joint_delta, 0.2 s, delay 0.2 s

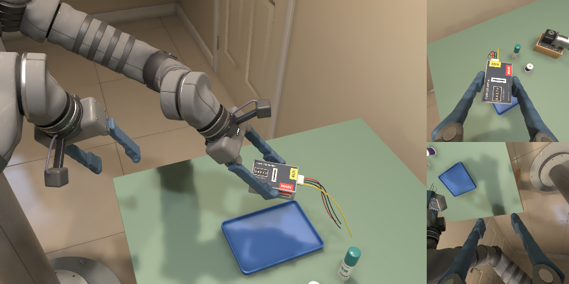R joints 85 25 -71 118 118 -98 -1, 422 54 273, 9 43 -90, -82 -48 -31, 61. L joints 55 24 -46 100 65 -129 -87, 681 200 199, 62 23 -75, 17 -97 -15, 59. Camera 793 -335 807, -30 66 -69, 91 42 1

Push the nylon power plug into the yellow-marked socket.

R499500500502498501501500 L475397486347361474756490
